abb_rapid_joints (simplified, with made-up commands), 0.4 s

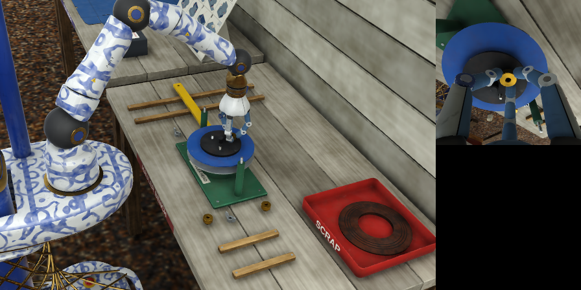R joints -24 34 -32 95 21 56 59, 547 13 133, 0 0 -100, 29 -96 0, 22, tips 0 -19 146, 17 8 146, -15 13 146. Torso joints 495. Base. Camera -40 -1127 1063, 34 72 -61, 92 -39 6
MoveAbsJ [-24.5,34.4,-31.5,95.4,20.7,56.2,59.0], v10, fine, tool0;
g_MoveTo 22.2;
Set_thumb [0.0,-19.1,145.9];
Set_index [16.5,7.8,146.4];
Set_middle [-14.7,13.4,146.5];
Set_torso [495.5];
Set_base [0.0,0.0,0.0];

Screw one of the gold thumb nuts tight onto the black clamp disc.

MoveAbsJ [-31.8,37.7,-42.7,95.3,29.1,58.6,104.4], v150, fine, tool0;
g_MoveTo 6.3;
Set_thumb [0.0,-7.5,139.9];
Set_index [0.9,4.8,139.0];
Set_middle [-4.7,-5.1,137.6];
Set_base [0.0,0.1,0.0];
